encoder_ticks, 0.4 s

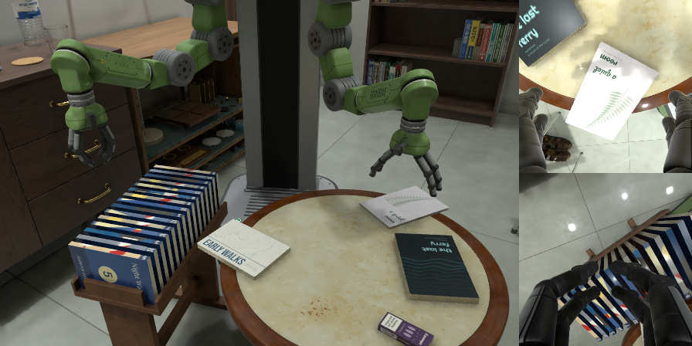R joints 28 -5 70 48 119 149 -47, 476 -409 662, 0 0 -100, -75 67 0, 14, tips 18 -16 146, 18 15 146, -18 15 147, -18 -15 147. L joints 35 -18 35 98 116 153 140, 347 385 567, 0 0 -100, -52 -86 0, 126, tips 19 83 141, 18 -83 142, -18 -83 141, -18 83 141. Torso joints 448. Base. Camera 1370 187 1150, -86 -16 -49, -17 99 -4
2368,1991,2845,2595,3405,3738,1514,14,18,-16,146,18,15,146,-18,15,147,-18,-15,147,2449,1846,2445,3160,3369,3784,3636,126,19,83,141,18,-83,142,-18,-83,141,-18,83,141,448,0,0,2048

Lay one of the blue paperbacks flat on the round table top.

2371,1990,2845,2596,3408,3737,1512,15,18,-15,146,18,15,146,-18,15,147,-18,-15,147,2448,1841,2448,3163,3366,3786,3635,126,18,83,142,18,-83,142,-18,-82,142,-18,83,141,448,-15,-34,2089
